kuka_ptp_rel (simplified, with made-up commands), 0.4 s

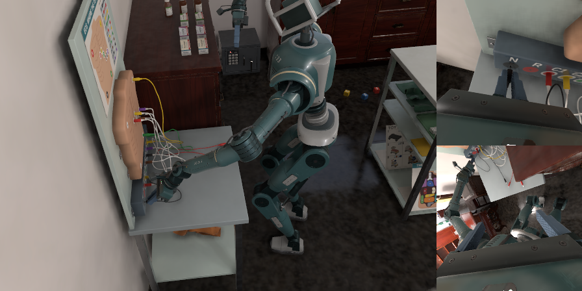R joints -26 131 53 120 -23 60 -142, 323 -88 1177, -5 60 -80, 17 -79 -59, 110. L joints 86 72 -122 80 44 -22 -111, 537 558 811, 64 23 -73, 33 -94 0, 10. Torso joints 381. Base. Camera -22 1460 2028, 21 -71 -68, -97 -24 -4

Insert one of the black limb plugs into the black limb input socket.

R: PTP_REL {A1 -0.22, A2 0.24, A3 0.03, A4 -0.23, A5 0.04, A6 -0.03, A7 -0.09}
L: PTP_REL {A1 -0.02, A2 -1.92, A3 -0.58, A4 -3.02, A5 2.41, A6 1.25, A7 -1.56}
L: GRIP(0.0)
